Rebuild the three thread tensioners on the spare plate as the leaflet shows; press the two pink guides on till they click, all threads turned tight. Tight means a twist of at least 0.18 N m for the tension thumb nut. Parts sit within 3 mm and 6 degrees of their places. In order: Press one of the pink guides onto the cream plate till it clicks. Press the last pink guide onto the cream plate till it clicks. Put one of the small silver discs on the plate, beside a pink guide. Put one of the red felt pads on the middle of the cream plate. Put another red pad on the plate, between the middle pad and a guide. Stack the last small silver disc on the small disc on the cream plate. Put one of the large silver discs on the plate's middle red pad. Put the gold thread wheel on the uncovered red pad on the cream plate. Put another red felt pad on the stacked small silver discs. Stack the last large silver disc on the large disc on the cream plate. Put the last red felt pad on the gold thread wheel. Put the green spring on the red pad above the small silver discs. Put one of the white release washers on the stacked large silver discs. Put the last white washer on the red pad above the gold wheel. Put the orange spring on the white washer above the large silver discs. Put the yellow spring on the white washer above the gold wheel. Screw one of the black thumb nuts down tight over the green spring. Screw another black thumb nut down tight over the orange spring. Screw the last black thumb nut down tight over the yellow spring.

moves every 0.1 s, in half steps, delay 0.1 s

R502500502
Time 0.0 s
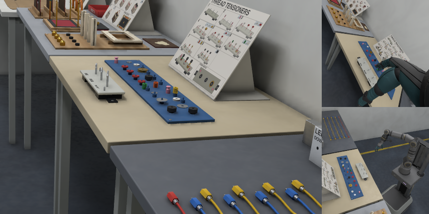C518 R417547627500600500577500564081t513490603i518589604m503590605e334497652

B502496496
B505486486
B510473472
B515460459
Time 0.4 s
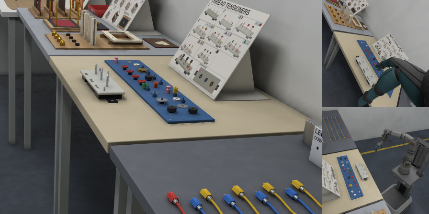C518 R419547623500600500579500561081t513490603i518589604m503590605e337497651

B518450448
B520444442
B521441439
B520442441
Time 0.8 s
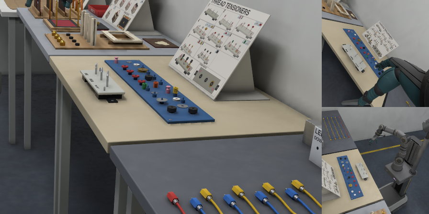C518 R434547596500600500587500549081t513490603i518589604m503590605e355497638

B518447446
B516456454
B512468466
B507482480
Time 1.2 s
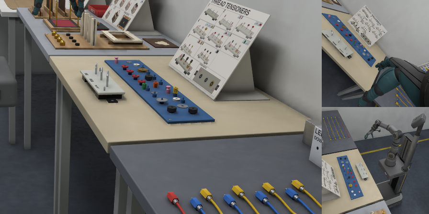C518 R444547568500600500594500535081t513490603i518589604m503590605e373497621

hold
hold
R499498503
hold
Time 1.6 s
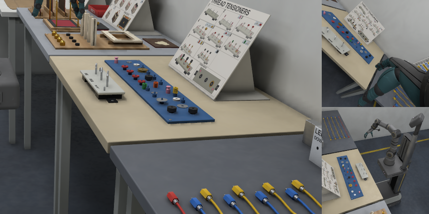C518 R445547565500600500594500533081t513490603i518589604m503590605e376497617

hold
hold
hold
R503508501e500508500
R503522501e500522500
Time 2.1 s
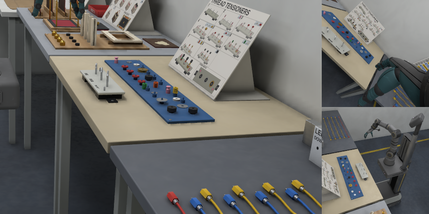C518 R445547565500600500594500533081t513490603i518589604m503590605e376497617

R503538501e500538500
R502552499e500546500
R500560500e500548500
R500556500e500548500
